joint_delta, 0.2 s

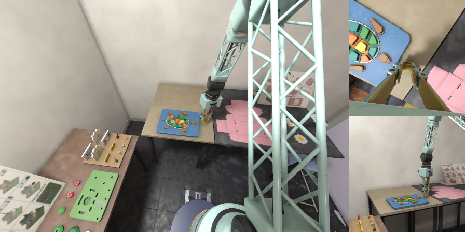R joints -5 47 117 0 16 -18, 709 65 816, 0 0 -100, 39 -92 0, 27. Torso joints 156. Base. Camera 57 220 1583, 65 9 -76, 14 -99 0

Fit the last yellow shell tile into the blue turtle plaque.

R472490500499510643498
